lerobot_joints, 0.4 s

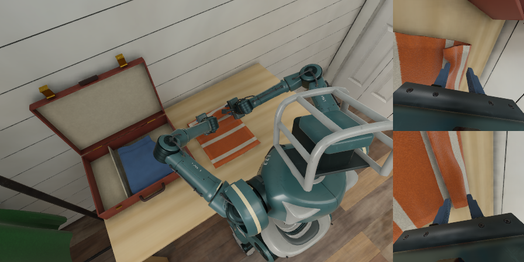R joints 100 26 -119 103 50 -60 5, 559 -96 59, 63 0 -78, 78 1 63, 39. L joints 105 23 -125 103 -128 56 9, 562 98 59, 63 1 -77, 77 0 63, 39. Torso joints 333. Base. Camera -42 360 1006, 51 -20 -84, -49 -87 -9
{"right_j1.pos": 100.3, "right_j2.pos": 26.3, "right_j3.pos": -119.1, "right_j4.pos": 103.1, "right_j5.pos": 49.9, "right_j6.pos": -59.9, "right_j7.pos": 4.6, "right_grip.pos": 35, "left_j1.pos": 104.9, "left_j2.pos": 23.4, "left_j3.pos": -125.2, "left_j4.pos": 102.5, "left_j5.pos": -128.1, "left_j6.pos": 56.2, "left_j7.pos": 8.6, "left_grip.pos": 36, "t1.pos": 332.8, "forward.pos": 0.0, "left.pos": 0.0, "turn_left.pos": 0.0}

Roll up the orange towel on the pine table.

{"right_j1.pos": 101.2, "right_j2.pos": 23.1, "right_j3.pos": -114.8, "right_j4.pos": 87.6, "right_j5.pos": 78.3, "right_j6.pos": -60.3, "right_j7.pos": -19.9, "right_grip.pos": 40, "left_j1.pos": 104.7, "left_j2.pos": 20.8, "left_j3.pos": -120.3, "left_j4.pos": 86.9, "left_j5.pos": -98.3, "left_j6.pos": 56.9, "left_j7.pos": -19.0, "left_grip.pos": 40, "t1.pos": 331.5, "forward.pos": 0.0, "left.pos": 0.0, "turn_left.pos": 0.0}
